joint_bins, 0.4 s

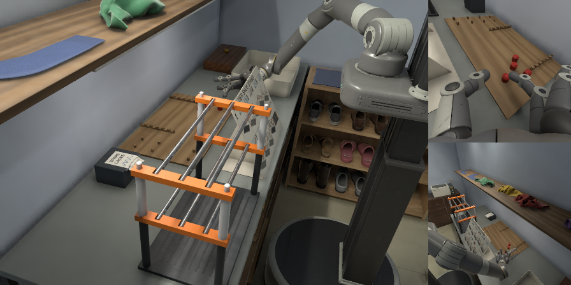R joints 68 82 28 80 27 60 -77, 610 -243 77, 60 67 -44, 78 -61 12, 39, tips 0 -33 176, 30 122 159, 0 30 178, -30 124 157. Torso joints 913. Base. Camera 262 1267 820, 22 -81 -54, -95 -30 5

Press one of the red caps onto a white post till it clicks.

123 128 126 112 122 140 135 65 128 128 128 128 128 128 128 128 128 128 128 128 128 128 128 128
